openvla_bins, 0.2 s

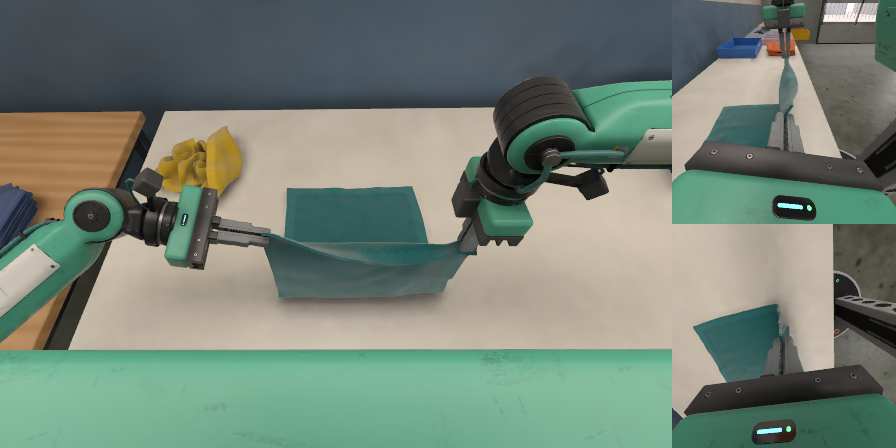R 198 25 488, 0 58 81, 0 81 -58, 4. L -113 20 491, 95 16 25, -5 92 -39, 3. Base. Head 0 57. Camera 666, 0 -54 -84

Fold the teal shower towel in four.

128 128 128 128 128 128 0 128 128 129 128 128 128 12 128 128 128 128 128
